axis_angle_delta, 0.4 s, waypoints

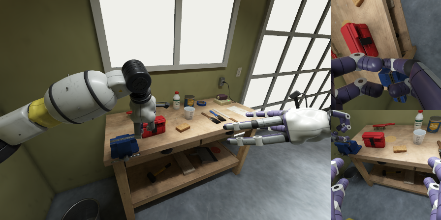R 550 -448 284, 76 46 -46, 47 -88 -11, 202, tips 29 -117 235, 29 116 235, -29 116 235, -29 -116 235. L 747 -40 210, 44 -10 -89, -88 17 -45, 0, tips 0 0 234, 29 -18 173, -29 -18 173, -29 18 173. Camera 160 -18 592, 88 -18 -44, -20 -98 0

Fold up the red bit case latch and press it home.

done
